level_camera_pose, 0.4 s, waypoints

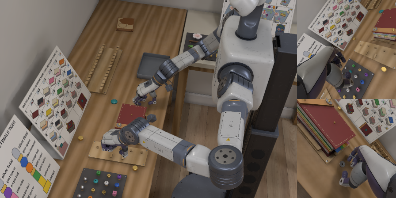R 56 1304 1436, 0 100 0, -98 0 -18, 19, tips 17 23 106, 17 70 108, 6 43 74, -10 40 66, -21 39 60. L -54 1153 1009, -1 100 0, 77 0 -64, 18, tips 17 -24 106, 17 -70 107, 6 -43 74, -10 -40 66, -21 -40 59. Base. Camera 1325, 4 66 75, 100 -6 0
R514826609500600500402500482019t500500500i500500500m500500500r500500500l500500500 L487788502499600500577500436018t500500500i500500500m500500500r500500500l500500500 B500500500

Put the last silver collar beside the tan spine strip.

R511829607500600500402500482019t500499500m500501500 Lt500501501r500500499 B500499500
